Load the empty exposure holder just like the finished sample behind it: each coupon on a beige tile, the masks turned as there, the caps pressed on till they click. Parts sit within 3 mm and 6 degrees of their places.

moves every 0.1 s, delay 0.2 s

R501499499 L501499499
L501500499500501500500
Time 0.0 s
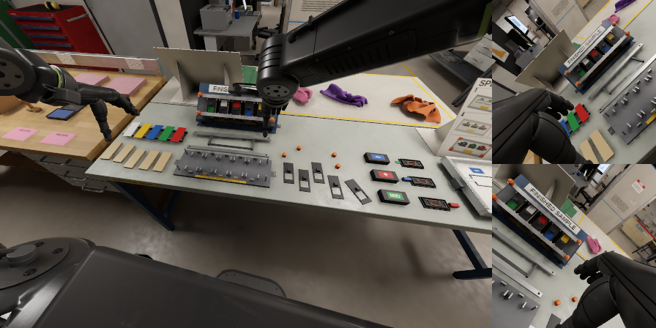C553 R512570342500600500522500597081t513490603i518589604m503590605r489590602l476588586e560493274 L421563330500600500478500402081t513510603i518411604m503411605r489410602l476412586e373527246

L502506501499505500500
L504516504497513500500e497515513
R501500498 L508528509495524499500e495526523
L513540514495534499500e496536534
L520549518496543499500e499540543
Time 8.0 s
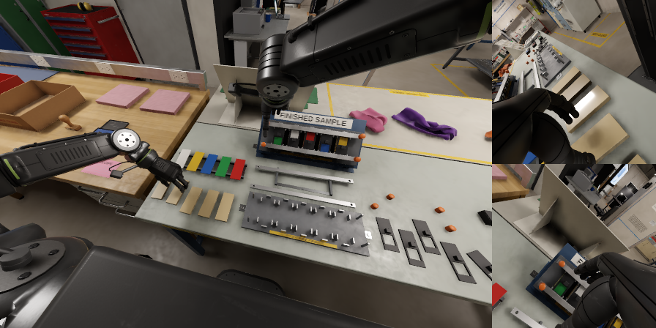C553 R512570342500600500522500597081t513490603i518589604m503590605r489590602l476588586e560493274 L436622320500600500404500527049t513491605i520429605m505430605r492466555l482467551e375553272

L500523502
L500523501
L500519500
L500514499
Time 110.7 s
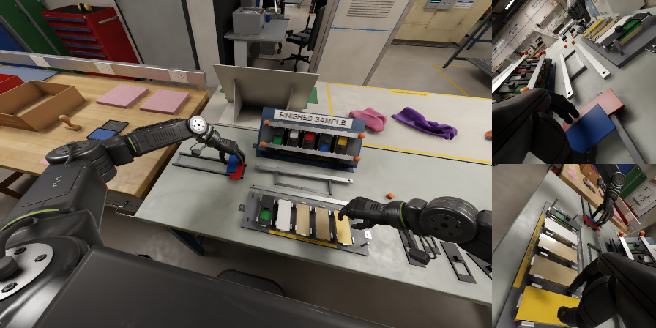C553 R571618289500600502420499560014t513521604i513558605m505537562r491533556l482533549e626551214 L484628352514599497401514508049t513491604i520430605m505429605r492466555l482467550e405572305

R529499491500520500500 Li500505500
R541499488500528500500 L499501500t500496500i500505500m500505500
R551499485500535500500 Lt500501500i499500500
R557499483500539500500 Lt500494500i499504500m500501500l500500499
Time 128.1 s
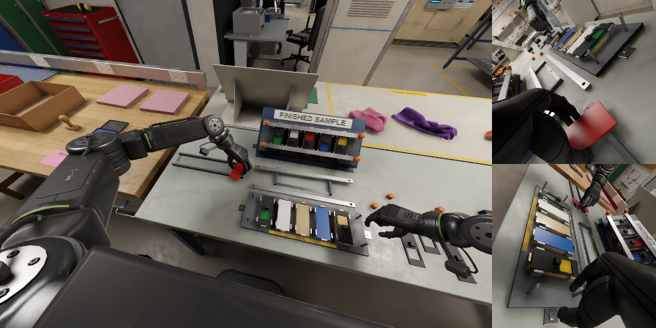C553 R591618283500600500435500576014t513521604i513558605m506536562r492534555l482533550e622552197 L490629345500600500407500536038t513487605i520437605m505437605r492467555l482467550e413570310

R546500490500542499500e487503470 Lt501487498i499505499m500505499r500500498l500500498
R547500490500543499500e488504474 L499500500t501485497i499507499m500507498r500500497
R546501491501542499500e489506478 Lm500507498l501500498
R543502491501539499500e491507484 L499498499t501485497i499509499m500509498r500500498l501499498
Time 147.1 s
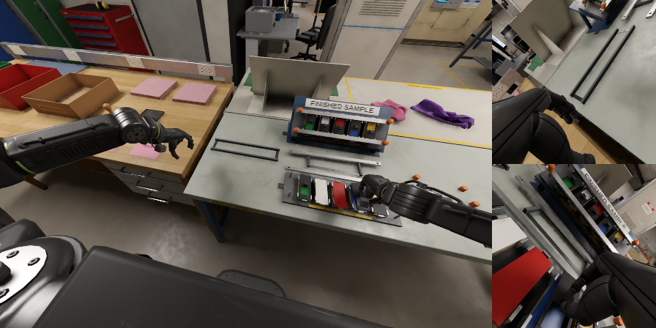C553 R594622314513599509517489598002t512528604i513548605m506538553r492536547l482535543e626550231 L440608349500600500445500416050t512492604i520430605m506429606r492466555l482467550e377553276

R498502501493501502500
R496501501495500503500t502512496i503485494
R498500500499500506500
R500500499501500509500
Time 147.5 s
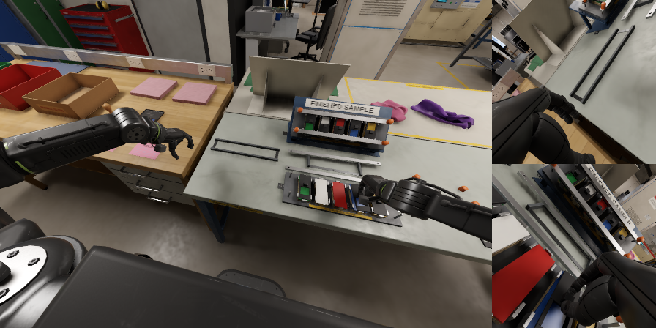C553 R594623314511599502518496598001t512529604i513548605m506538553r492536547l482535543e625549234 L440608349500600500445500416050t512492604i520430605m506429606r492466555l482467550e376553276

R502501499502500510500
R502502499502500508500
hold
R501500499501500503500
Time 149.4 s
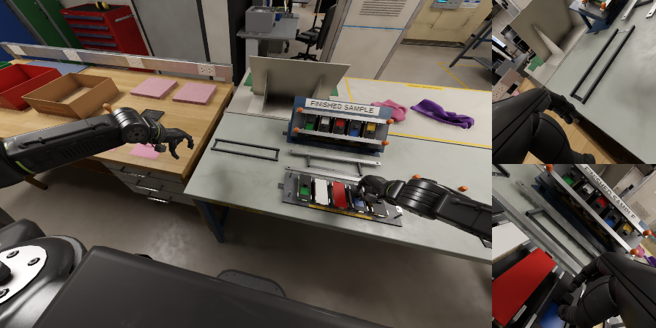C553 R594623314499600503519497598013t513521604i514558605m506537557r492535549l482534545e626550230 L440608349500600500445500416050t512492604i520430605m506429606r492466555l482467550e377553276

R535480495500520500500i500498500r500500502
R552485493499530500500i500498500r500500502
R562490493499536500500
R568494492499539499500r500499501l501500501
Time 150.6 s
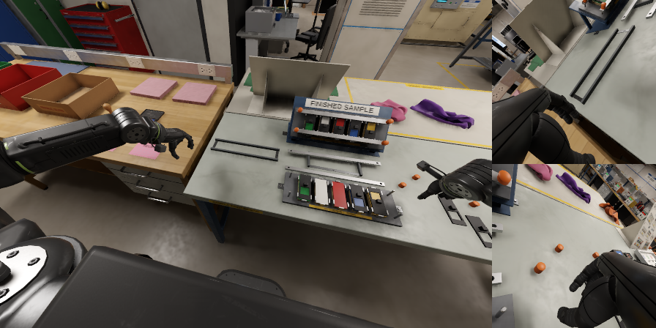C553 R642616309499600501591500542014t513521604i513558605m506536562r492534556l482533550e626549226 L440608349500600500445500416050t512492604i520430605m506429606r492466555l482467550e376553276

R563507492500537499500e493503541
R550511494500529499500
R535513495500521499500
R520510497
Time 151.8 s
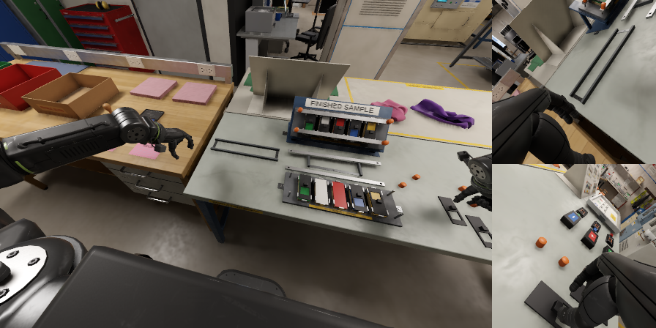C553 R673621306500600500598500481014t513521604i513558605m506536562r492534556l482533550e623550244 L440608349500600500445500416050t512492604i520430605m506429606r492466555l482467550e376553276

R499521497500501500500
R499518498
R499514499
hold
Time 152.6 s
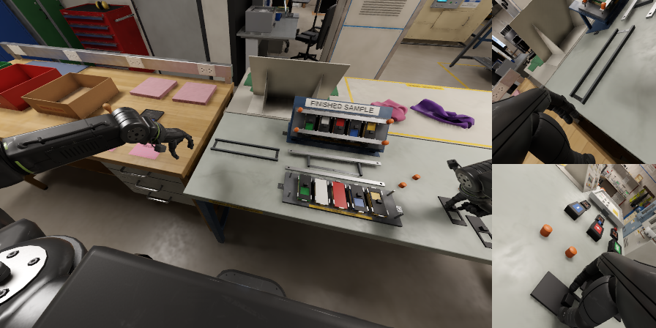C553 R673629305500600500598500479014t513521604i513558605m506536562r492534556l482533550e622554246 L440608349500600500445500416050t512492604i520430605m506429606r492466555l482467550e376553276

hold
hold
R499499499
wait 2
R499499500t500504500i500495500
hold
Rt500504500i500495500
Rt500504500i501495500
Ri501495500
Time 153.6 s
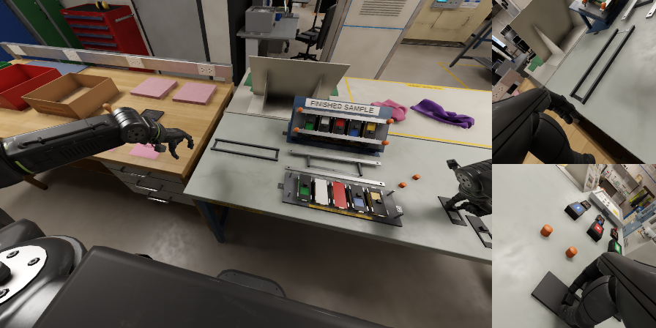C553 R673629305500600500598500479008t513524604i513553605m506536562r492534556l482533550e622554246 L440608349500600500445500416050t512492604i520430605m506429606r492466555l482467550e376553276

Rt500504500i501495500
Rt500501500i500499500
Rt500505499i500494498r500500499l500500499
Rt501511496i502489495m500500497r500500497l501500498
R500498499t501515495i502485494
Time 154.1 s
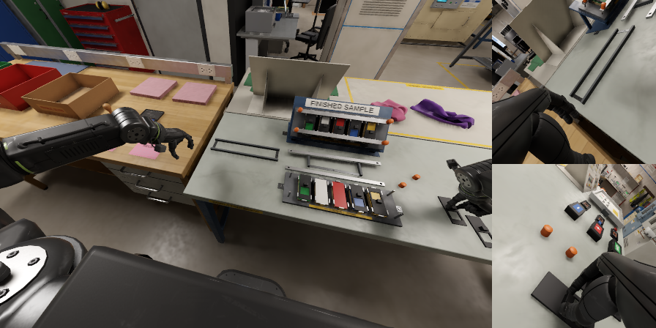C553 R673629305500600500598500479005t513526605i513551606m506537562r492534556l482533550e622554246 L440608349500600500445500416050t512492604i520430605m506429606r492466555l482467550e376553276

R499489499500499500500l501500498
R496479499500497500500m500500497r500500498l501500498
R487470500501488499500r500500498
R476466501501478499500t502515495m500500497r500500498l500500498
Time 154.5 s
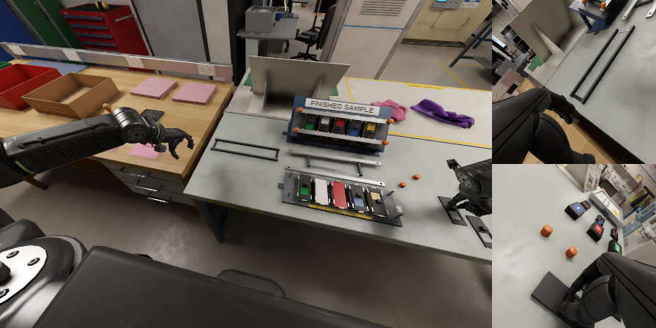C553 R673629305500600500598500479003t513527604i513549605m506537560r492534553l483533548e622554246 L440608349500600500445500416050t512492604i520430605m506429606r492466555l482467550e376553276

R465469502501468499500
R458475502501462499500m500500497r500500498l500500498
R454482503502458499500
R453488503502457499500
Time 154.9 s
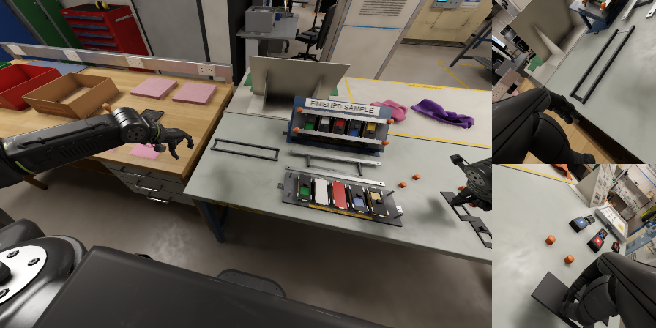C553 R667619306501600500600499498003t513528604i513549605m506537556r492534551l483533546e625550236 L440608349500600500445500416050t512492604i520430605m506429606r492466555l482467550e376553276

R453492503502456499500m500501498r500501498l500501499
R453494503502456499500
R453496503502456500500
R453498502502455500500
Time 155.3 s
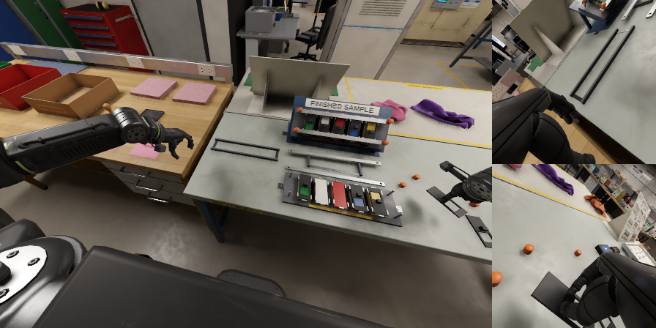C553 R651615308502600503588497548003t513528604i513549605m506537553r492534549l482533544e626549221 L440608349500600500445500416050t512492604i520430605m506429606r492466555l482467550e376553276

R453499502502455501500r499501499l500501499
R453499502503455501500
R453499503503456501500
R453499503503456502500
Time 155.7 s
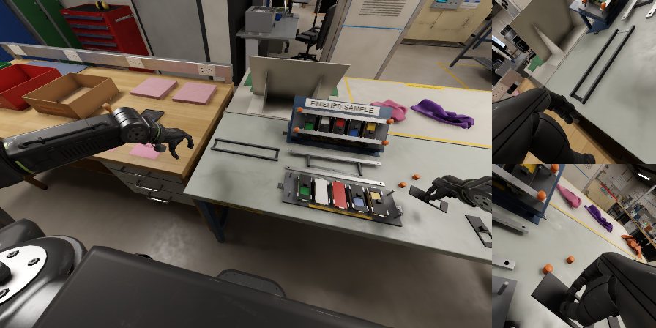C553 R636614309501600505555496583003t513528604i513549605m506538553r492535548l482534544e626550214 L440608349500600500445500416050t512492604i520430605m506429606r492466555l482467550e376553276

R453499503503456502500
R454499504503456502500
R454499504502456502500
R454499504502456502500e503498519
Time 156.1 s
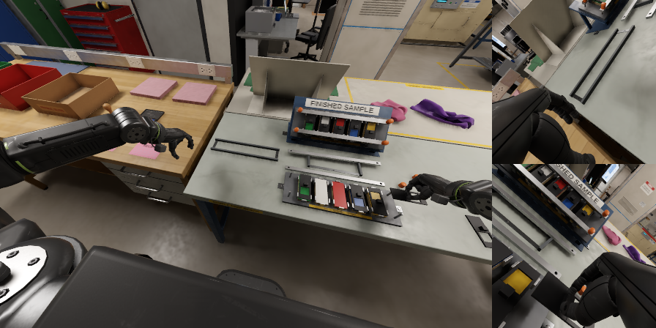C553 R621614310497600506510494599003t513528604i513549605m506538553r491535547l482535543e626550213 L440608349500600500445500416050t512492604i520430605m506429606r492466555l482467550e376553276

R453499504502456503500e503497525
R453499504502456503500e502496530
R453500504502456503500e501497535
R453500505501455503500
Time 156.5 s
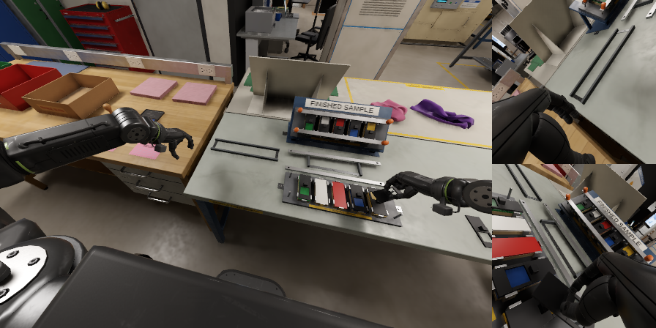C553 R607615311492600505464493593003t513528604i513549605m506538553r491535547l482535543e626550219 L440609349500600500445500416050t512492604i520430605m506429606r492466555l482467550e376553276

R454501505501455503500
R454502505500456503500
R455505504500458503500
R458507503500461503500
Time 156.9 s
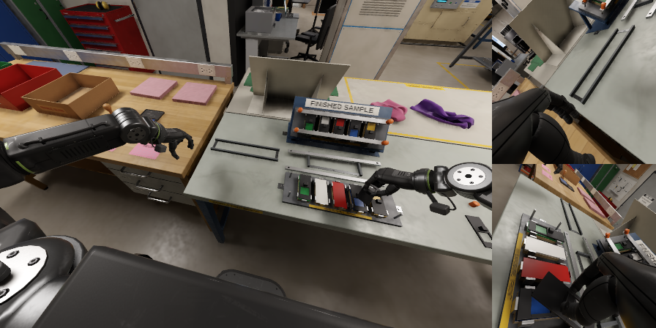C553 R592615313489599501425491565003t513528604i513549605m506538553r491535547l482535543e626550231 L440608349500600500445500416050t512492604i520430605m506429606r492466555l482467550e376553276

R466511502500469503500e489506543
R475512501500477502500
R486510501500487501500
hold
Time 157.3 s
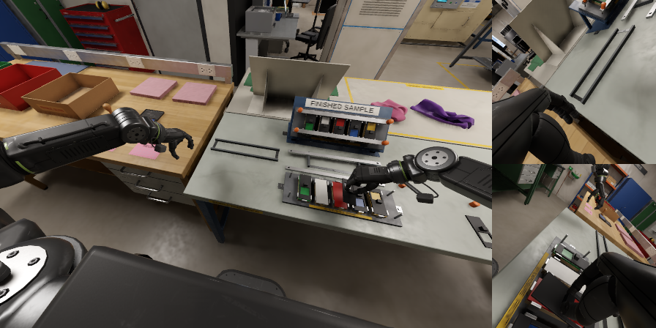C553 R580618314486599496405488530003t513528604i513549605m506538553r491535547l482535543e623551244 L440608349500600500445500416050t512492604i520430605m506429606r492466555l482467550e377553276

hold
R499500498
hold
hold
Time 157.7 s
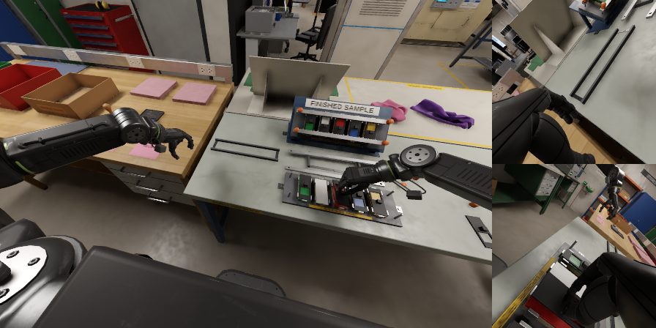C553 R577620314486599494403488522003t513528604i513549605m506538553r491535547l482535543e622552247 L440609349500600500445500416050t512492604i520430605m506429606r492466555l482467550e376553276

R500504499500501500500
R500508500500502500500
R500509500
R501506501500502500500
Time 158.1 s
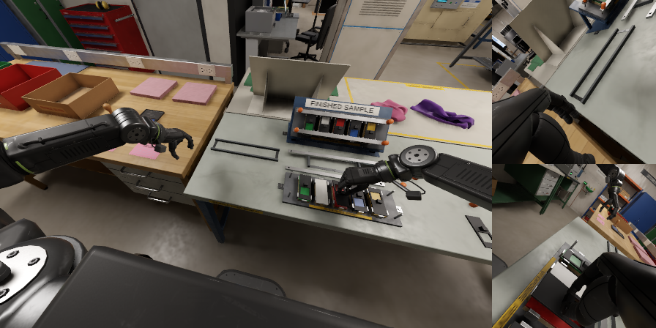C553 R577621314486599494403488523003t513528604i513549605m506538553r491535547l482535543e622552247 L440609349500600500445500416050t512492604i520430605m506429606r492466555l482467550e377553276

R501502502501501499500
R501501502502501499500
R501501501505501499500
R501502498508501498500
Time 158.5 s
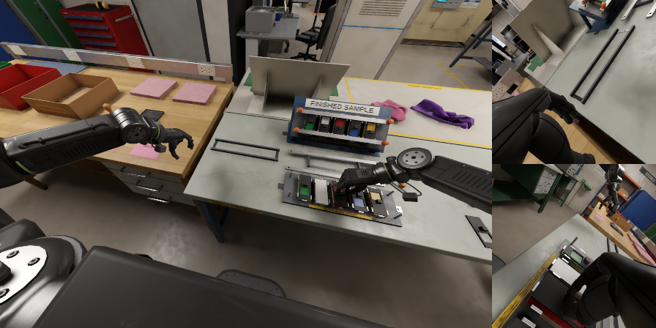C553 R578622315487599495404488524003t513528604i513549605m506538553r491535547l482535543e622553247 L440609349500600500445500416050t512492604i520430605m506429606r492466555l482467550e377553276

R502501497507501498500
R503501497505501497500
R503501498502500494500
R500501499499500491500
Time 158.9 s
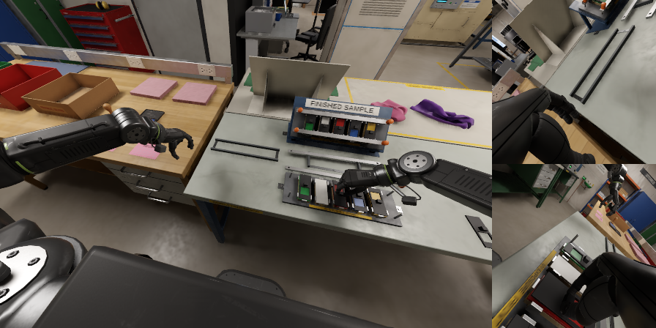C553 R578623315489599502404489525003t513528604i513549605m506538553r491535547l482535543e623553245 L440609349500600500445500416050t512492604i520430605m506429606r492466555l482467550e377553276

R497502499498500490500
R497502499498500492500
R497501499499500495500
hold
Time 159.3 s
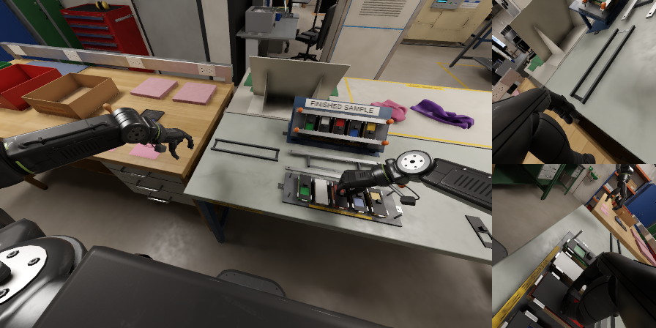C553 R578624314498600501403498525003t513528604i513549605m506538553r491535547l482535543e622552246 L440609349500600500445500416050t512492604i520430605m506429606r492466555l482467550e377553276

hold
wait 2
R500497499
R500494499
R500490498498500504500
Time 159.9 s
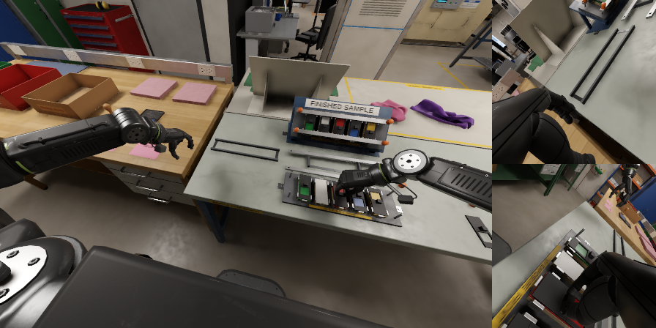C553 R578624314500600501403500525003t513528604i513549605m506538553r491535547l482535543e622551246 L440609349500600500445500416050t512492604i520430605m506429606r492466555l482467550e377553276

R499489498496500508500
R500490497495500510500
R500493498495500510500
hold
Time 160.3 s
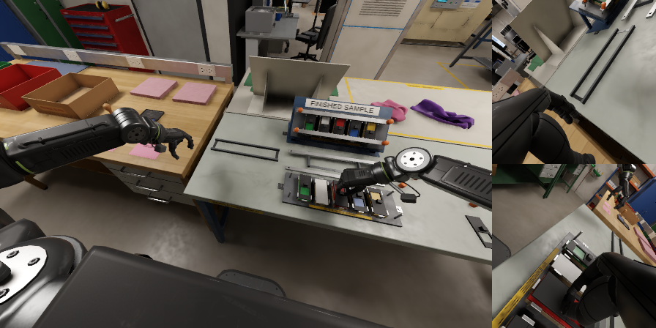C553 R578621314496600498403496525003t513528604i513549605m506538553r491535547l482535543e622551246 L440609349500600500445500416050t512492604i520430605m506429606r492466555l482467550e377553276

R500498499498500504500
hold
hold
hold
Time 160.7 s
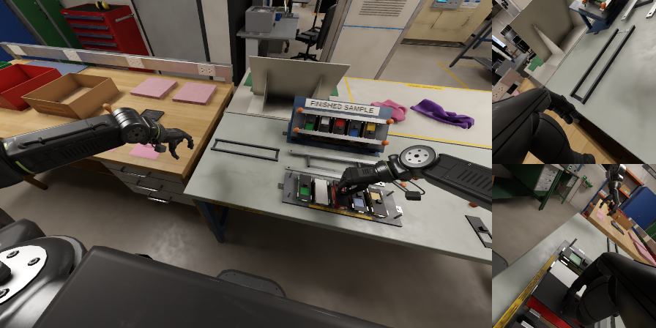C553 R577620314489599495404490525003t513528604i513549605m506538553r491535547l482535543e622552246 L440609349500600500445500416050t512492604i520430605m506429606r492466555l482467550e376553276

R500503499499498501500e498498506
R500507500498497501500
R500507501
R501505501
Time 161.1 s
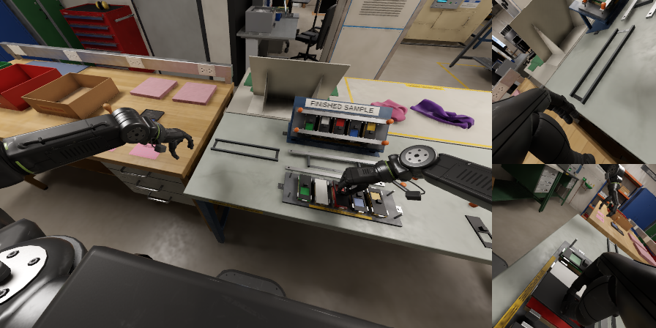C553 R578621314487599493403489524003t513528604i513549605m506538553r491535547l482535543e622552247 L440608349500600500445500416050t512492604i520430605m506429606r492466555l482467550e377553276

R501503502
R501501502501500500500
R500501500505501499500
R501502498508501498500
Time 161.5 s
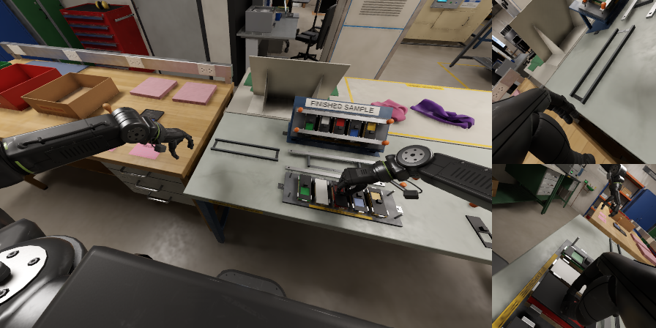C553 R578622315487599492403489523003t513528604i513549605m506538553r491535547l482535543e621552249 L440608349500600500445500416050t512492604i520430605m506429606r492466555l482467550e376553276

R502502497508501498500
R504501497505500497500
R502501498501500494500
R499501499499500491500
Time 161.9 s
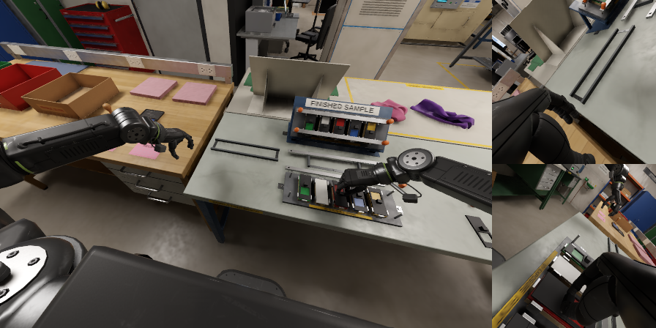C553 R578623315489599499403489523003t513528604i513549605m506538553r491535547l482535543e622553247 L440608349500600500445500416050t512492604i520430605m506429606r492466555l482467550e377553276

R497501499498500490500
R497501499498500492500
R498500499499500495500
hold
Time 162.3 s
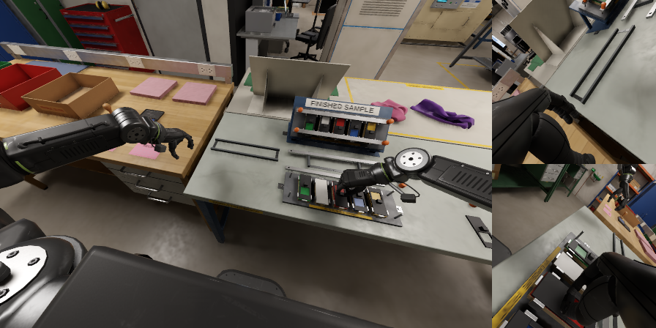C553 R578623314498600498403498523003t513528604i513549605m506538553r491535547l482535543e622551247 L440608349500600500445500416050t512492604i520430605m506429606r492466555l482467550e377553276

hold
hold
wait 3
R500501498
hold
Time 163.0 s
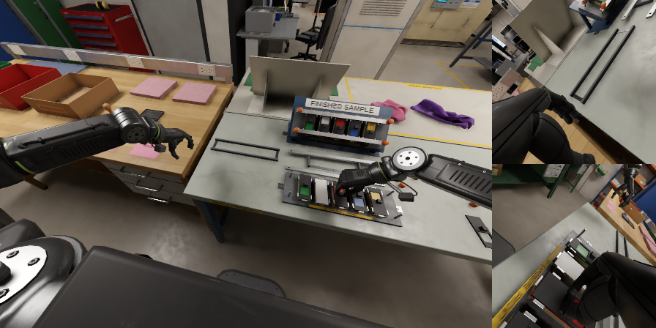C553 R578623314501600498403501523003t513528604i513549605m506538553r491535547l482535543e622550248 L440608349500600500445500416050t512492604i520430605m506429606r492466555l482467550e377553276

hold
Rt501511497i502490497
R500500499t500504499i500497499
Rt500499500i500501500
Rt500499500i500501500
Rt500498500i500502500
Rt500498500i499503500
Rt500495500i499507500m500500501r500500501l500500501
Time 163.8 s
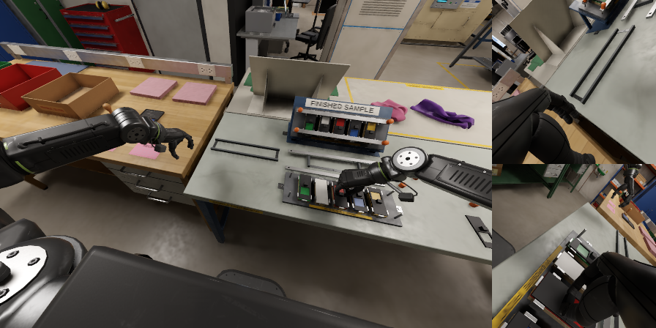C553 R578623314501600498403501523006t513526604i513551605m506538553r491535547l482535543e622550248 L440608349500600500445500416050t512492604i520430605m506429606r492466555l482467550e377553276

R500499499i499508500m500500503r500499504l500499503
R501493498500501500500i499508500m500499506r500499503
R504487498500504500500i500507500m499499503r500499506l501499504
R513485496500511500500i500501500m499499506l501499503
R524488493500520500500i500498500l501499503
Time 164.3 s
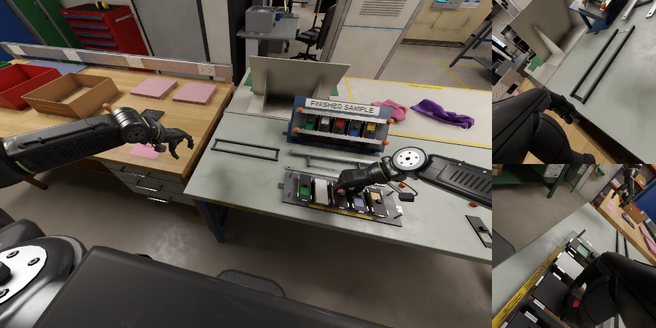C553 R578623314501600498403501523014t513521604i512559605m506537557r491534551l482534546e622550247 L440608349500600500445500416050t512492604i520430605m506429606r492466555l482467550e377553276

R536492490500529500500m500500504r500500502
R544494488501536500500l500500501e510496456
R549496487501541500500l500500501
R550497487501543500500
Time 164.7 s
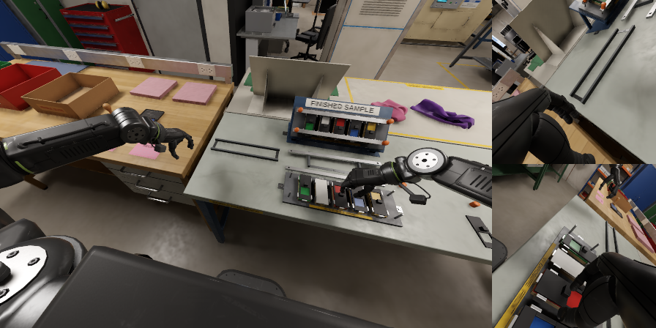C553 R584619313500600497408501540014t513521604i512559605m505536561r491534555l482533549e624549240 L440608349501600500445500416050t512492604i520430605m506429606r492466555l482467550e377553276

R551499486500543500500
R551499486500543500500
R551499486500543500500
R551499487501543499500
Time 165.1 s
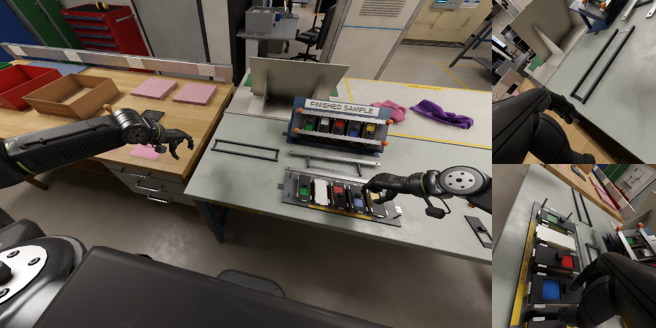C553 R602619309499600498440501580014t513521604i512558605m505536562r491534555l482533550e626550222 L440609349500600500445500416050t512492604i520430605m506429606r492466555l482467550e377553276

R552499487501543499500
R551499487501543499500
R551499487501544499500e497506479
R551499487500544499500e497505485
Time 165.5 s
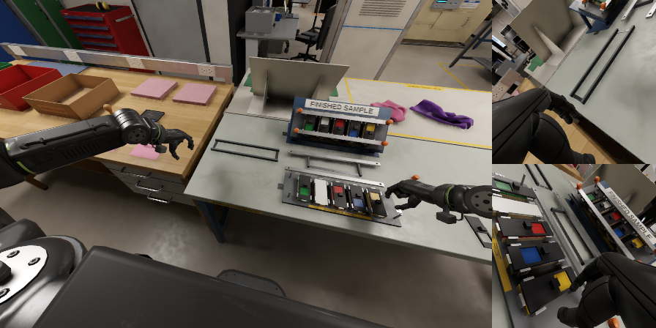C553 R618619305498600498483501599014t513521604i512558605m505536562r491534555l482533550e626551212 L440609349500600500445500416050t512492604i520430605m506429606r492466555l482467550e377553276

R552499487500544499500e498504490
R552499487500543499500e499501496
R552499487500544498500e500500501
R552499487500544498500e501499506
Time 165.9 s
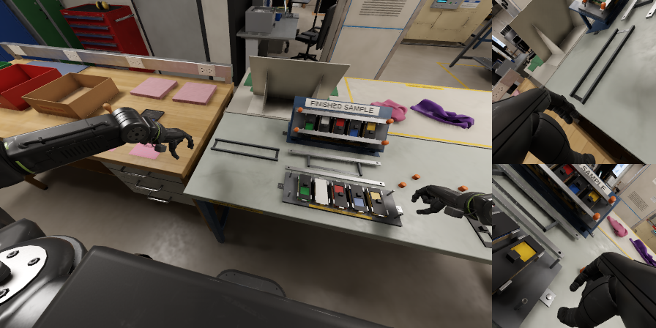C553 R632618301498600499524501597014t513521604i512558605m505536562r491534555l482533550e625551208 L440608350500600500445500416050t512492604i520430605m506429606r492466555l482467550e376553276

R552499487500544498500e502499510
R552499487500544498500
R552499487500544499500
R551499487499544499500
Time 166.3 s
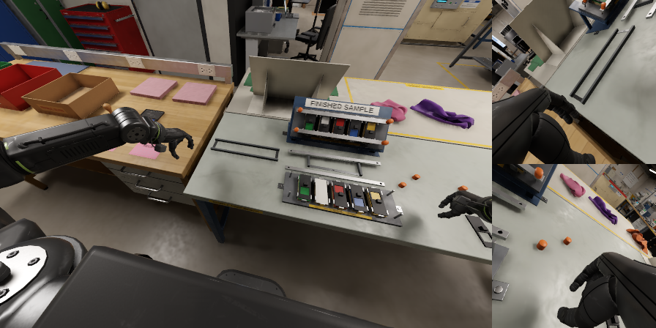C553 R651619297498600500571501571014t513521604i512558605m505536562r491534555l482533550e625551209 L440608350500600500445500416050t512492604i520430605m506429606r492466555l482467550e376553276

R551500487499544499500
R550501487499543498500e502493536 Le499500501
R548502488499541498500
R545501489499538498500
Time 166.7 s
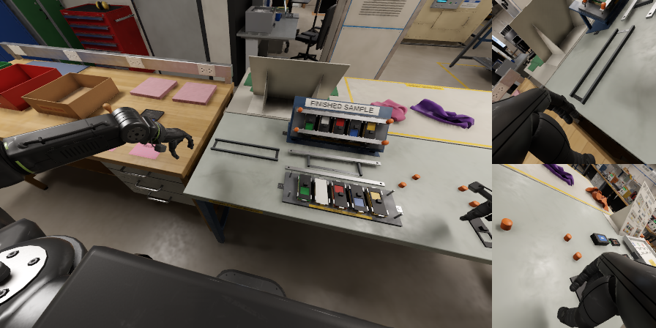C553 R667619293498600501595502530014t513521604i512558605m505536562r491534555l482533550e626550217 L440608350500600500445500416050t512492604i520430605m506429606r492466555l482467550e376553276

R536502491499531499500
R526504493499523499500
R515503496499514499500
hold
